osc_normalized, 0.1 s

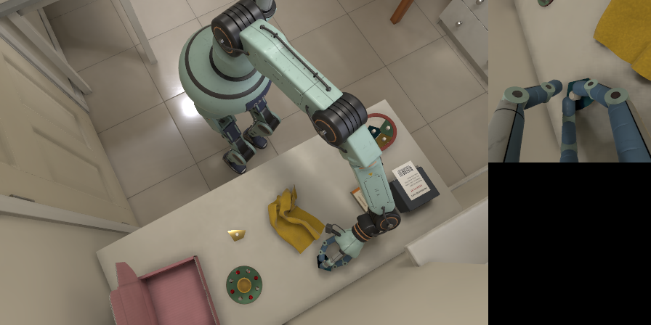R 588 -315 793, -10 -79 -61, 9 60 -79, 15, tips 0 -19 147, 13 6 146, -12 6 146. Base. Camera 364 -456 1933, -16 20 -97, 78 63 0

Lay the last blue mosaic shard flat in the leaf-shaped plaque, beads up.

[0.001, 0.000, 0.059, 0.000, 0.000, 0.000, 0.99, 0.000, 0.000, 0.000, 0.000, 0.000, 0.000, 0.000, 0.000, 0.000, 0.000, 0.000, 0.000]
